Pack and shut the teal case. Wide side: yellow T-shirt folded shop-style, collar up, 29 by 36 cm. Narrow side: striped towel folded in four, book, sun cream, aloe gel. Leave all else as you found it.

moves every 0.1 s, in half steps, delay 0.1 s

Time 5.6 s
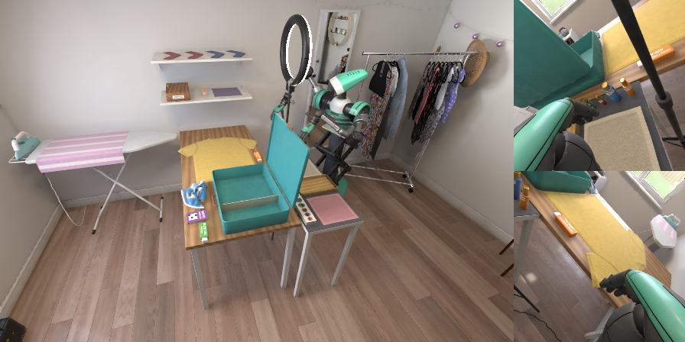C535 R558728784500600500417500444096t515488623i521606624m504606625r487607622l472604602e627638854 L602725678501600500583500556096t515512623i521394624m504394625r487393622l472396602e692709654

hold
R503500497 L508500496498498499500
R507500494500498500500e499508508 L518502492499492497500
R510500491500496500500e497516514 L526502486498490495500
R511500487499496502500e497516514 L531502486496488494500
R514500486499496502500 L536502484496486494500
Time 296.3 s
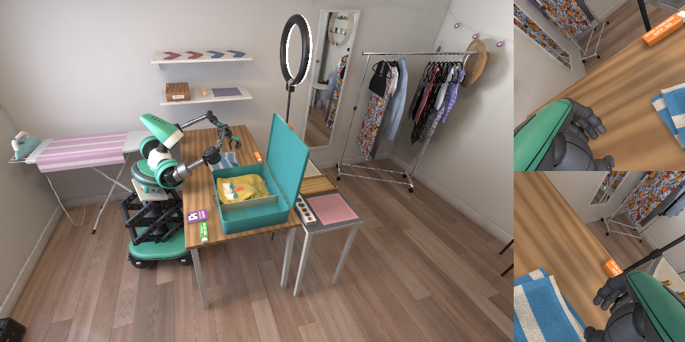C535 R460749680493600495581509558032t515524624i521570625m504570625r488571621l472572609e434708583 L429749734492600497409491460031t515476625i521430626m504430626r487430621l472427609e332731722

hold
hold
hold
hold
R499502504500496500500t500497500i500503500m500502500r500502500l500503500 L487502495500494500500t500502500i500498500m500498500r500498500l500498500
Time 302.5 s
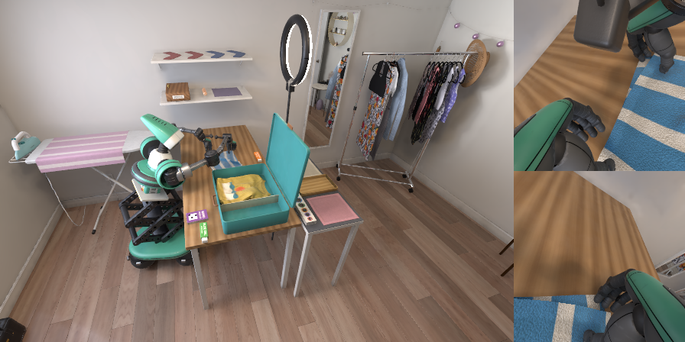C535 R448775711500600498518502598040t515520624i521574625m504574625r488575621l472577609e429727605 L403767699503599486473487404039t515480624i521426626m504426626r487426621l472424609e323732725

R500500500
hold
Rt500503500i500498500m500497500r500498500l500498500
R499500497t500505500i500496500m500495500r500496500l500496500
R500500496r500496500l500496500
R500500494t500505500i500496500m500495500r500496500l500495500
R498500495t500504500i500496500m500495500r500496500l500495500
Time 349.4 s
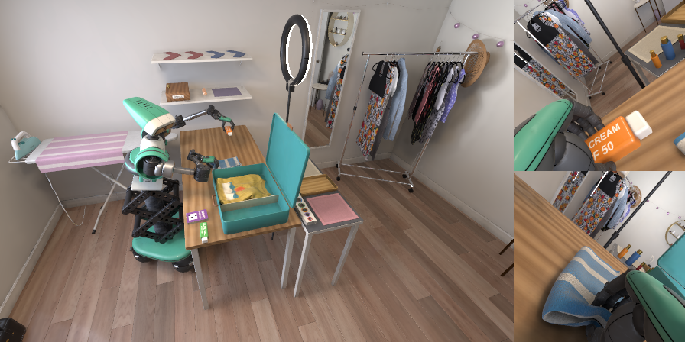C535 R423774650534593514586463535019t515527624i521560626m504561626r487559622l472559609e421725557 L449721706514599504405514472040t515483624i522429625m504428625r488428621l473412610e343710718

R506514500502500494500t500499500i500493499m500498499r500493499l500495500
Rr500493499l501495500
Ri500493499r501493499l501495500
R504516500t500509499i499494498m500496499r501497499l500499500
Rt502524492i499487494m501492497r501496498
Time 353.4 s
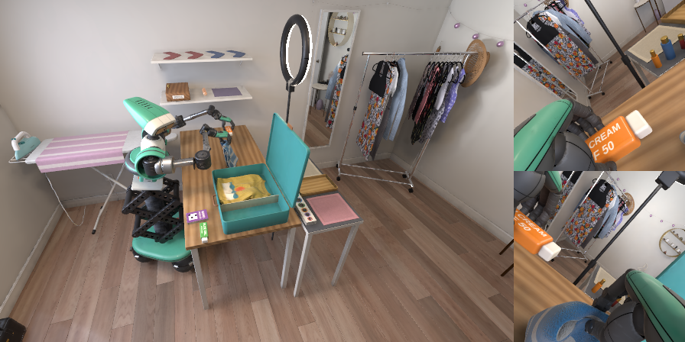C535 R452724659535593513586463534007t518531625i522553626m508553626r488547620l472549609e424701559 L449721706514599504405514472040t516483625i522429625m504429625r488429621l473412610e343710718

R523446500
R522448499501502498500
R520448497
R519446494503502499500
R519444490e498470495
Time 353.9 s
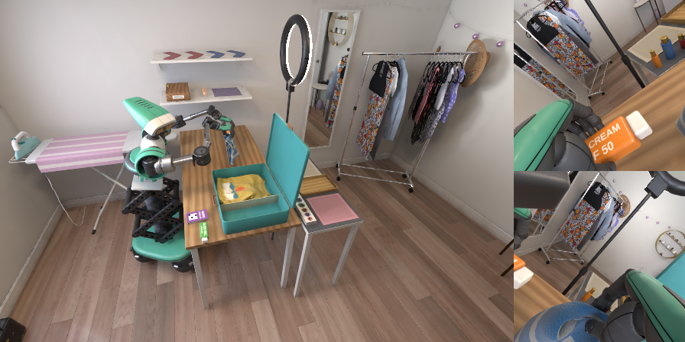C535 R458709658535593513587462533007t518531625i522553626m508553626r488547620l472549609e424695560 L449721706514599504405514472040t515483624i522429625m504428625r489428621l473412610e343710718

R521446484501502498500
R523444479501502496500
R520446475501502496500
R521448474
R519450471501502498500
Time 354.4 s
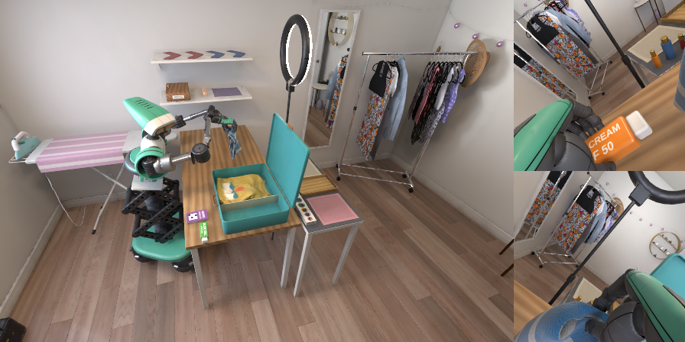C535 R464695654538592513586460531007t518531625i522553626m508553626r488547620l472549609e423688558 L449721706514599504405514472040t515483624i522429625m504428625r489428621l473412610e343710718

R518454468501504498500
R520458465
R520462463501502498500
R521466461501502498500
R520468456501502498500e500484470 Lt501485498r500501500
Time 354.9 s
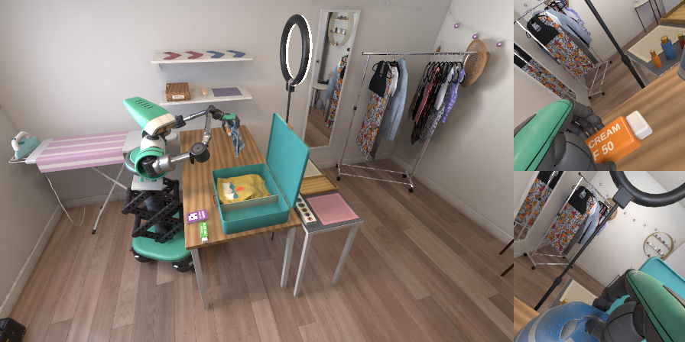C535 R470683644539591513586459529007t517531625i522553626m509553626r488547620l472549609e423684553 L449721706514599504405514472040t515483624i522429625m504428625r489428621l473412610e343710718

R519472454501502498500
R515476459
R510484467
R505490481
hold
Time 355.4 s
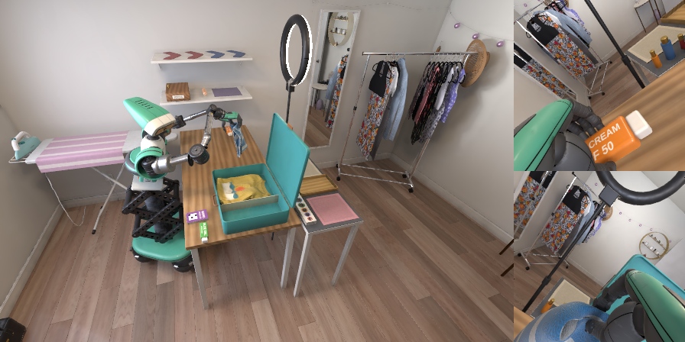C535 R474677634540591513586458528007t517531625i522553626m509553626r488547620l472549609e424682545 L449721706514599504405514472040t515483625i522429625m504428625r488428621l473412610e343710718

hold
hold
hold
hold
hold
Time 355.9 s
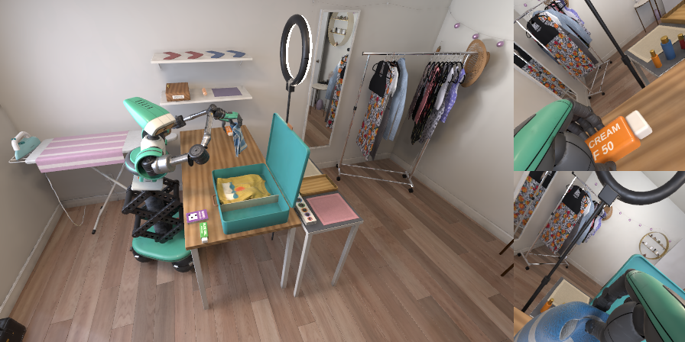C535 R474677634540591513586458528007t517531625i522553626m509553626r488547620l472549609e424682544 L449721706514599504405514472040t515483625i522429625m504428625r488428621l473412610e344710718

hold
hold
hold
hold
hold
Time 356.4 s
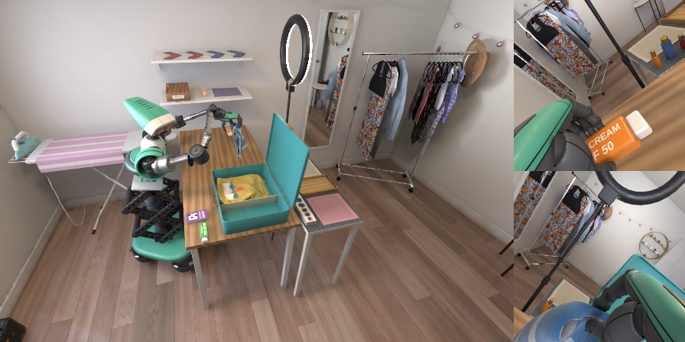C535 R474677634540591513586458528007t517531625i522553626m509553626r488547620l472549609e424682544 L449721706514599504405514472040t515483625i522429625m504428625r488428621l473412610e344710718

hold
hold
hold
hold
hold
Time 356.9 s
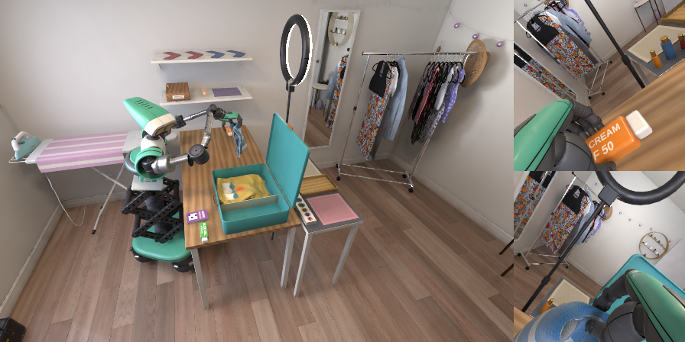C535 R474677634540591513586458528007t517531625i522553626m509553626r488547620l472549609e424682544 L449721706514599504405514472040t515483625i522429625m504428625r488428621l473412610e344710718

hold
hold
hold
hold
hold
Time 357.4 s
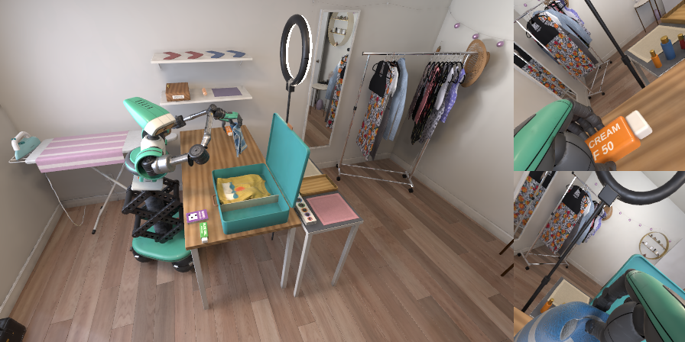C535 R474677634540591513586458528007t517531625i522553626m509553626r488547620l472549609e424682544 L449721706514599504405514472040t515483625i522429625m504428625r488428621l473412610e344710718

hold
hold
Lt502485498r499502500
hold
hold
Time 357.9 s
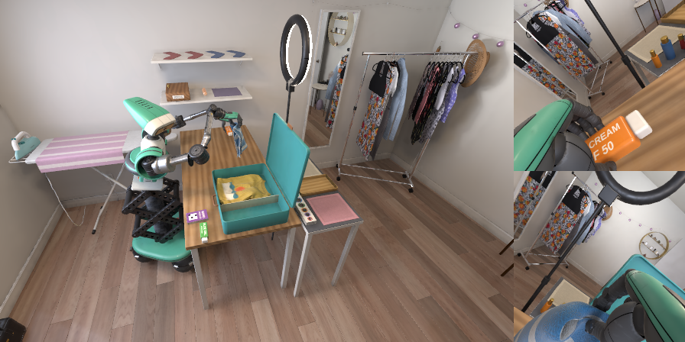C535 R474677634540591513586458528007t517531625i522553626m509553626r488547620l472549609e424682544 L449721706514599504405514472040t516483625i522429625m504429625r488428622l473412610e344710718

hold
hold
hold
hold
hold
Lt500485497r500502499
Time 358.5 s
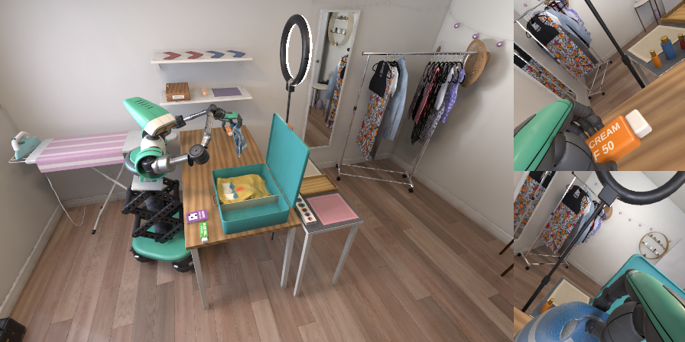C535 R474677634540591513586458528007t517531625i522553626m509553626r488547620l472549609e424682544 L449721706514599504405514472040t516483625i522429625m504429625r487428622l473412610e344710718

hold
hold
hold
hold
hold
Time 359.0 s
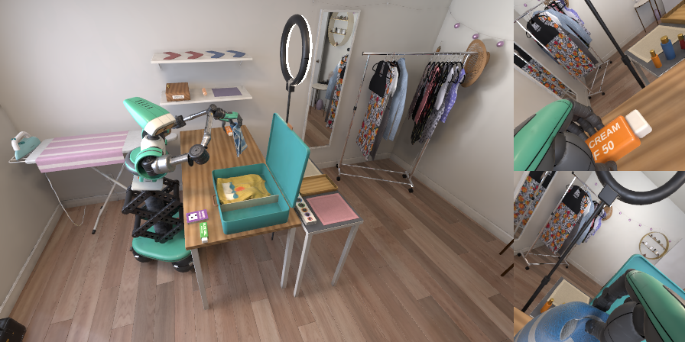C535 R474677634540591513586458528007t517531625i522553626m509553626r488547620l472549609e424682544 L449721706514599504405514472040t516483624i522429625m504429625r487429621l473412610e344710718

hold
Lt499485498r501501500
hold
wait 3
B499495500
B498487500
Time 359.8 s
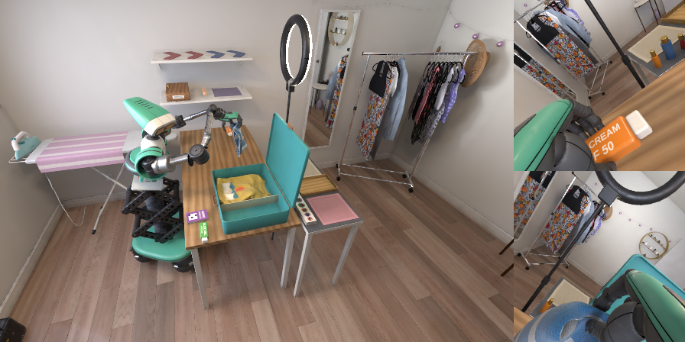C535 R474677634540591513586458528007t517531625i522553626m509553626r488547620l472549609e424682544 L449721706514599504405514472040t515483625i522429625m504429625r488428621l473412610e344710718

R500498494501500498500 B496478500
B494470500
B493462499
B492456499
B491451500
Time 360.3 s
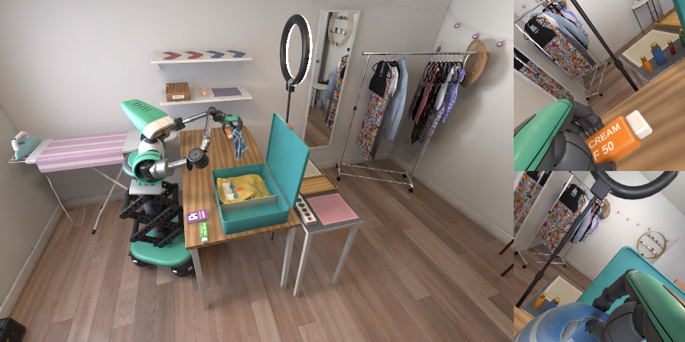C535 R476677621541590513586457528007t517531625i522553626m509553627r488547620l472549609e425682531 L451721693514599504405514472040t515483625i522429625m504429625r488428621l473412610e345710705

B490447500
B489443500
B489441500
B489440500
B489440499
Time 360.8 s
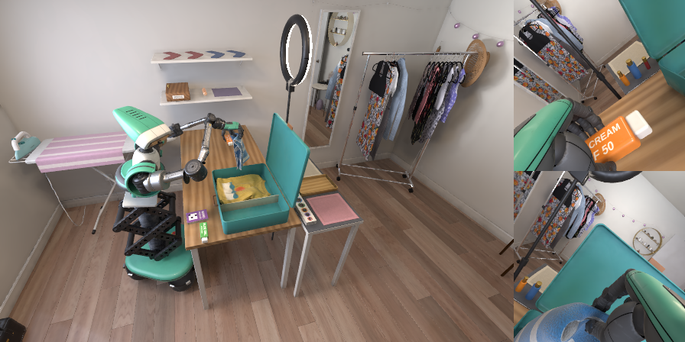C535 R479677590541590513586457528007t517531625i522553626m509553627r488547620l472549609e428682501 L454721663514599504405514472040t515483625i522429625m504429625r488428621l473412610e348710675

B489441499
B489444500
B490449500
B491454500
B493460499
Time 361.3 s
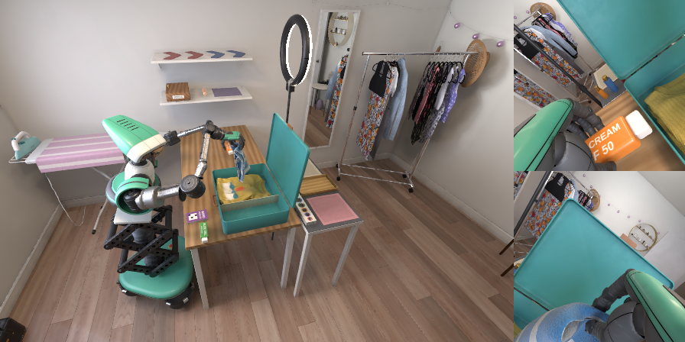C535 R482677558541590513586457528007t517531625i522553626m509553627r488547620l472549609e431682469 L457721630514599504405514473040t515483625i522429625m504429625r488428621l473412610e351710643

B494467500
B495475500
B497483500
B499491500
hold
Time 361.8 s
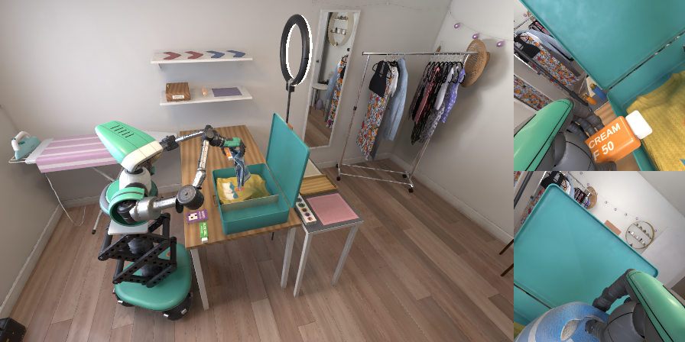C535 R484677541541590513586457527007t517531625i522553626m509553627r488547620l472549609e432683452 L458721613514599504405514473040t515483625i522429625m504429625r488428621l473412610e353710626

hold
hold
hold
hold
hold
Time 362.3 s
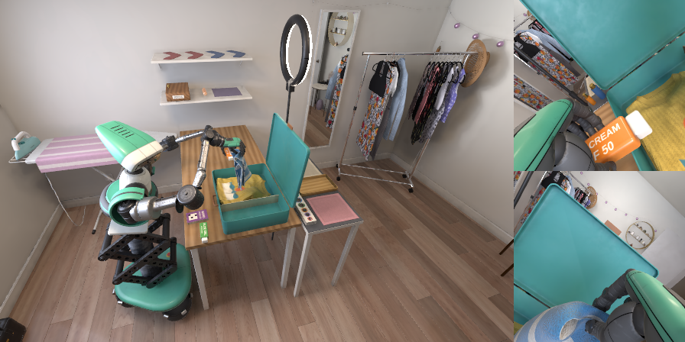C535 R484677541541590513586457528007t517531625i522553626m509553627r488547620l472549609e432682451 L459721614514599504405514473040t515483625i522429625m504429625r488428621l473412610e353710626

hold
hold
hold
hold
hold
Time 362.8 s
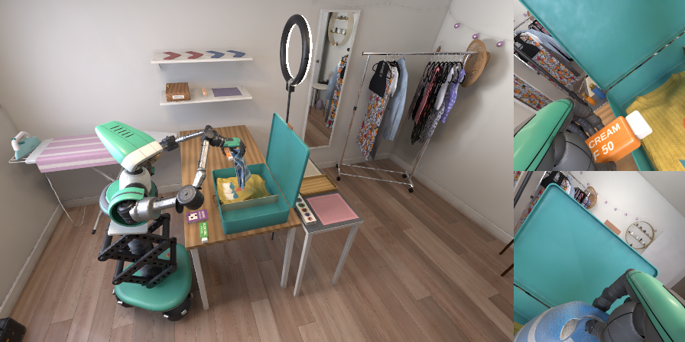C535 R484677541541590513586457528007t517531625i522553626m509553627r488547620l472549609e432682451 L459721613514599504405514473040t515483625i522429625m504429625r488428621l473412610e353710625

hold
hold
hold
hold
hold
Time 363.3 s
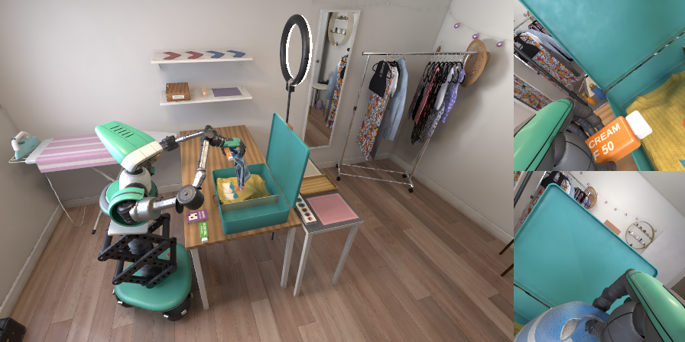C535 R484677541541590513586457528007t517531625i522553626m509553627r488547620l472549609e432682451 L459721613514599504405514473040t515483625i522429625m504429625r488428621l473412610e353710625

hold
hold
hold
hold
hold
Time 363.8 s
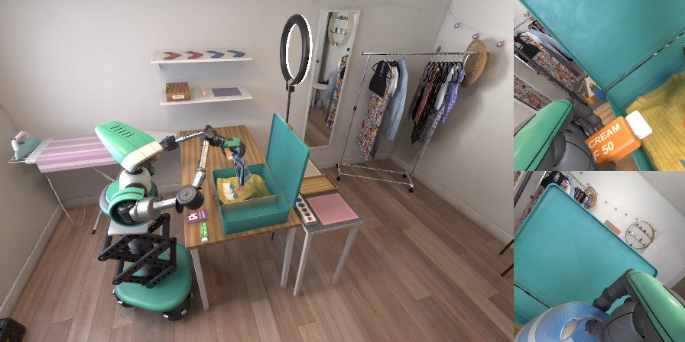C535 R484677541541590513586457528007t517531625i522553626m509553627r488547620l472549609e432682451 L459721613514599504405514473040t515483625i522429625m504429625r488428621l473412610e353710625

hold
hold
hold
hold
hold
